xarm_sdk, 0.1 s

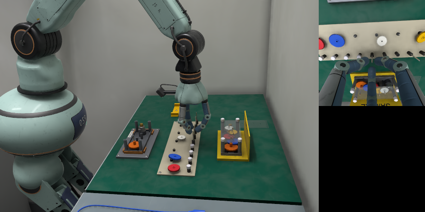R 468 -171 63, 0 0 -100, 67 75 0, 14, tips 0 -15 147, 13 7 146, -13 8 146. Base. Camera 426 -980 475, -6 92 -38, 100 3 -8
arm.set_servo_cartesian([467.9, -171.4, 62.9, -179.8, -0.1, 138.2])
arm.set_gripper_position(87)
arm.move_thumb(0.0, -15.5, 146.7)
arm.move_index(12.9, 7.4, 146.2)
arm.move_middle(-13.4, 7.7, 146.2)
base.move(0.0, 0.0, 0.0)

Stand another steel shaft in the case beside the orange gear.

arm.set_servo_cartesian([467.9, -171.4, 53.9, -179.9, 0.0, 138.2])
arm.set_gripper_position(90)
arm.move_thumb(0.0, -15.7, 146.8)
arm.move_index(13.2, 7.5, 146.3)
arm.move_middle(-13.7, 7.9, 146.3)
base.move(-0.1, -0.1, 0.0)
